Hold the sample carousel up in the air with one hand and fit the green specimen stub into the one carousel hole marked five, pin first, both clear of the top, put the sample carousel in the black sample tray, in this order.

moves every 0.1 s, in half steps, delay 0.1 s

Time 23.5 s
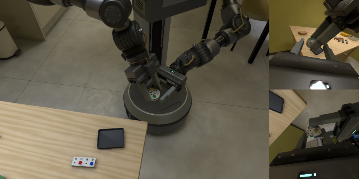C549 R513638360537588470564500577049e432560401 L512639361433504426426500567066e609634449

R463530481500518500500e480530504 L556490562
R440548470500530500500e471538508 L551486557
R426560461500536500500e473544508 L538484545
R419564456500538500500 L520488524
R417568456498540500500 L508494510
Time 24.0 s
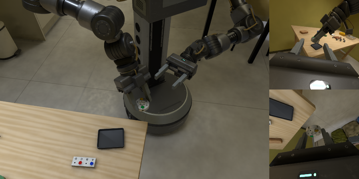C549 R502647353530588463578500563049e428567402 L523636373433504426426500567066e626638454

R419564458498540500500
R420564460498540500500e491520504
R422562459500538500500e496512501
R424560461498536500500e502506498
R436550469498530500500e503508495
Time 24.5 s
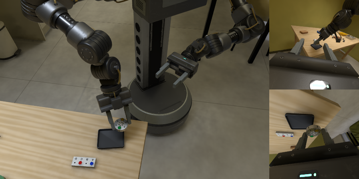C549 R482663343517588455594500534049e424574404 L524636374433504426426500567066e627638454

R450538478498524500500
R473520487500514500500
hold
R500498500
hold
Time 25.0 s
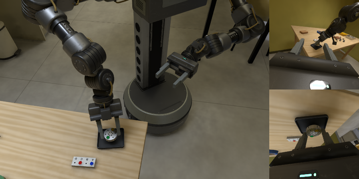C549 R474670339510588453598500521049e425576403 L524636374433504426426500567066e627638454

hold
R500514500e507496494
R500528500e517492486
R500532500
R500524500500500502511
R500512502
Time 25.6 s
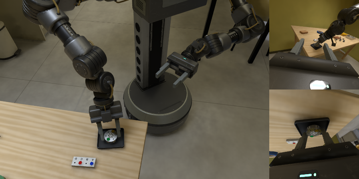C549 R474674339510588453598500521049e427575401 L524636374433504426426500567066e627638454

R500504502
hold
R500498500
R500486502
R499470506
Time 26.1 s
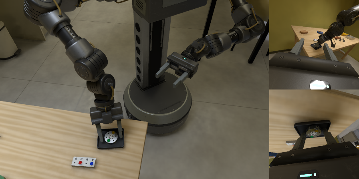C549 R474676339509588453598501521060e428575400 L524636374433504426426500567066e627638454

R499446513
R496426519
R496406528
R493402532
R494410530
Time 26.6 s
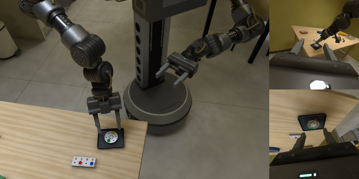C549 R473662342510588453598501521060e422571407 L524636374433504426426500567066e627638454

R495430524
R497460513
hold
hold
R500500500
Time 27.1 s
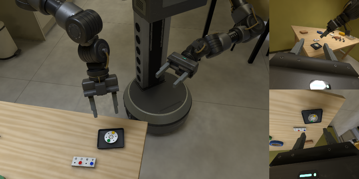C549 R472648347510588453598501521060e417569413 L524636374433504426426500567066e627638454

hold
hold
hold
hold
hold
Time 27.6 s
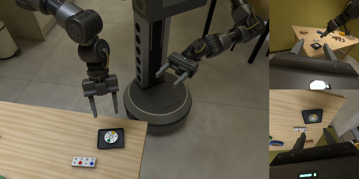C549 R472648347509588453598501521060e417569413 L524636374433504426426500567066e627638454

hold
hold
hold
hold
hold
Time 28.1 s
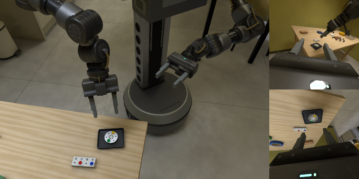C549 R472648347509588453598501521060e417569413 L524636374433504426426500567066e627638454

done
